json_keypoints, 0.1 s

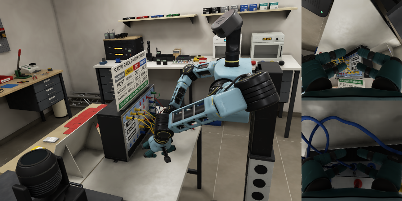R 537 -131 849, 69 -14 -71, 20 98 0, 19, tips 19 -18 109, 19 18 109, -19 18 109, -19 -18 109. L 315 364 1045, 34 -43 -84, 79 61 0, 21, tips 19 18 109, 19 -19 109, -19 -19 109, -19 19 109. Base. Camera 15 1094 1607, 36 -85 -38, -93 -36 -8
{"right": {"points": [453.5, -114.3, 934.0, 533.0, -150.6, 849.4, 540.8, -112.1, 849.3], "thumb": [18.6, -17.8, 109.0], "index": [18.6, 17.7, 109.1], "middle": [-18.6, 18.4, 108.9], "ring": [-18.6, -18.5, 109.1]}, "left": {"points": [274.7, 415.4, 1145.3, 331.4, 376.5, 1044.9, 299.2, 351.5, 1044.6], "thumb": [18.6, 18.4, 109.1], "index": [18.6, -18.6, 108.8], "middle": [-18.6, -18.8, 108.9], "ring": [-18.6, 18.7, 108.7]}, "base": [0.0, 0.0, 0.000]}

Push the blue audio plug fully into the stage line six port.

{"right": {"points": [453.5, -114.3, 933.8, 533.7, -147.6, 849.2, 540.2, -114.9, 849.1], "thumb": [18.6, -13.3, 109.0], "index": [18.6, 12.7, 109.1], "middle": [-18.6, 13.4, 108.9], "ring": [-18.6, -13.5, 109.1]}, "left": {"points": [274.7, 415.2, 1145.4, 331.3, 376.4, 1044.9, 299.4, 351.5, 1044.6], "thumb": [18.6, 18.2, 109.0], "middle": [-18.6, -18.1, 108.7], "ring": [-18.6, 18.7, 108.6]}}
